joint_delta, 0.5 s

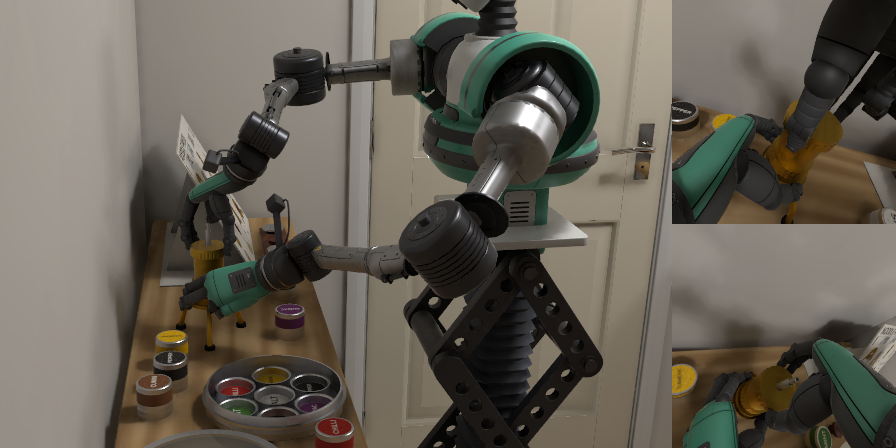R joints 87 11 -97 91 54 -101 120, 482 11 162, 0 0 -100, 76 -65 0, 56, tips 13 10 125, 26 81 126, 7 81 126, -10 43 56, -22 42 51. L joints 49 46 -87 110 -9 -41 147, 480 16 74, 28 -76 -58, -93 -38 4, 58, tips 15 -14 124, 24 -84 126, 6 -90 125, -10 -43 56, -22 -41 51. Torso joints 366. Base. Camera 461 1424 633, -13 -95 -30, -99 13 2

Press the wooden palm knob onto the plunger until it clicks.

R502502503504502496500513t502494500i498509500m500507500r500498507l501497507 L498497500500499497502485t503469493i498516498m500520497r500500500l501500500 B500500500
